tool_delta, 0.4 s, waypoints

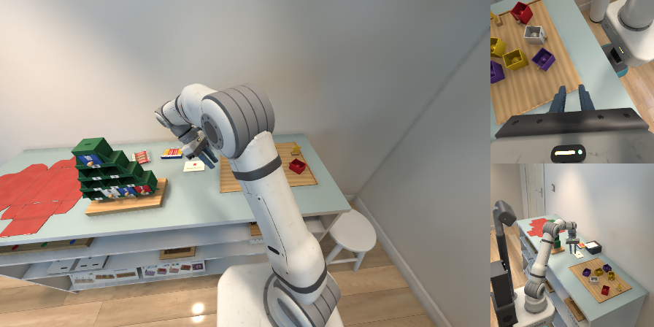R -127 443 465, 54 83 -15, -24 -1 -97, 24. Base. Camera 584, 0 69 72, 100 0 0

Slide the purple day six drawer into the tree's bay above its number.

R547403559465500552500 B500500500
